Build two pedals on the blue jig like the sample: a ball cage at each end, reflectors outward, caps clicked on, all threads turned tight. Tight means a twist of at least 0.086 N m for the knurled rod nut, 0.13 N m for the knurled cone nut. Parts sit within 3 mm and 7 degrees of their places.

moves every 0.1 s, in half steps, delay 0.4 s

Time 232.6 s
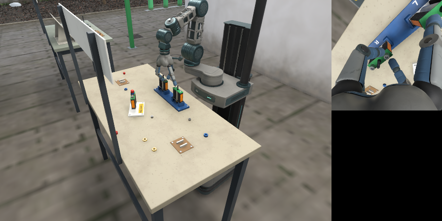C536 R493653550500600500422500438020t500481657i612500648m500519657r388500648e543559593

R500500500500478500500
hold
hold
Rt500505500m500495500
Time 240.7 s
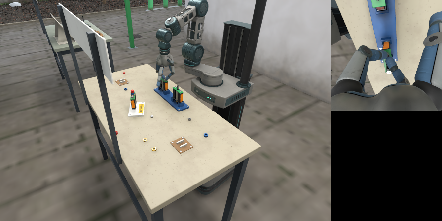C536 R493652550500600500404500528006t500485656i618500644m500510654r384500645e543559594

R500500500500396500500
R500500500500396500500
R500500500501396501500
R500500500501404501500
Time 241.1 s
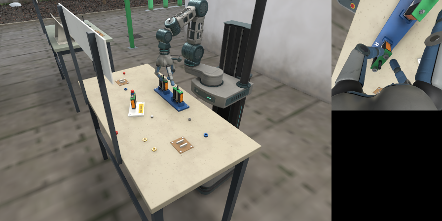C536 R492652550500600500411500454025t500479658i623500639m500524658r376500639e543559593

R500500500500440500500
hold
R500500500500498500500
hold
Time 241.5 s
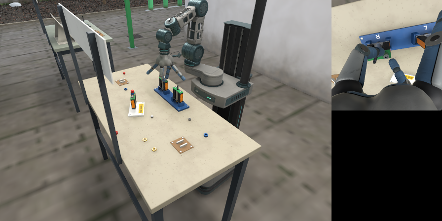C536 R492653550500600500470500405022t500480658i624500638m500520657r376500639e543559593

Rt500505500m500495500
R499500501
Rt500505500m500495500
R500500500500502500500t500506500m500495500
R500500500500510500500t500506500m500495500
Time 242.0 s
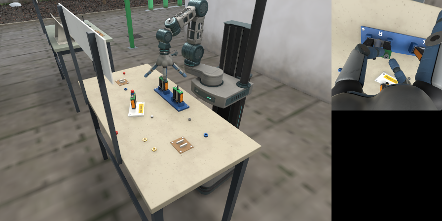C536 R492653550500600500496500400022t500480658i624500638m500520657r376500639e543559593

R500500500500546500500t500504498m500494497
R500500500500586500500t500511493i497500502m500482489r502500502
R500500500500606500500t500519487i494500505m500471480r506500505
R500500500500610500500t500521486i493500506m500470478r507500506
